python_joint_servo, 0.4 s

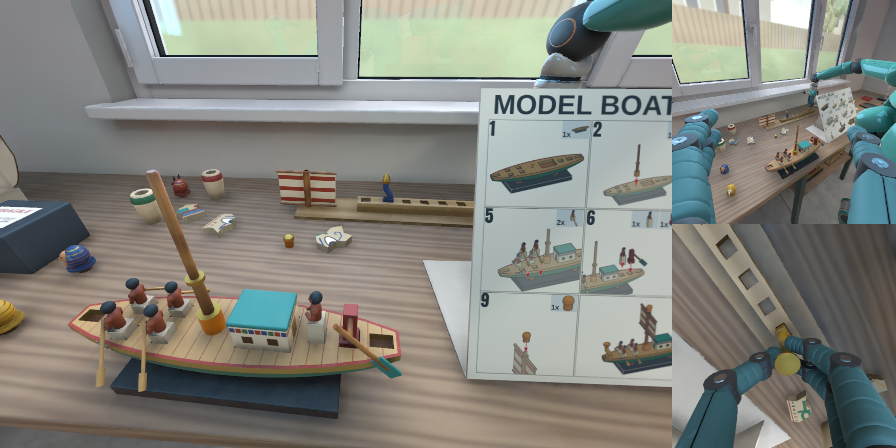R joints 82 74 -99 61 113 -64 54, 511 -519 85, 1 1 -100, 57 -82 0, 1, tips 0 -10 146, 12 9 147, -12 8 147. L joints 7 44 63 123 -52 90 -116, 279 354 432, 50 -86 -11, -86 -51 0, 126, tips 0 75 145, 12 -74 147, -12 -74 147. Torso joints 478. Base. Head -20 33. Camera 192 -31 292, 79 -29 -55, -34 -94 0
right.servo_j([1.435, 1.288, -1.733, 1.063, 1.964, -1.113, 0.949])
right.gripper.move(0.001)
right.move_thumb(0.000, -0.010, 0.146)
right.move_index(0.012, 0.009, 0.147)
right.move_middle(-0.012, 0.008, 0.147)
left.servo_j([0.128, 0.774, 1.098, 2.150, -0.901, 1.577, -2.024])
left.gripper.move(0.126)
left.move_thumb(0.000, 0.075, 0.145)
left.move_index(0.012, -0.074, 0.147)
left.move_middle(-0.012, -0.074, 0.147)
torso.move(0.478)
base.move(0.000, 0.000, 0.000)
head.move(-0.348, 0.577)

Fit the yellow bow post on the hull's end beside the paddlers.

right.servo_j([1.609, 1.388, -1.696, 1.127, 1.927, -1.325, 0.981])
right.gripper.move(0.000)
right.move_thumb(0.000, -0.007, 0.145)
right.move_index(0.012, 0.006, 0.146)
right.move_middle(-0.012, 0.005, 0.146)
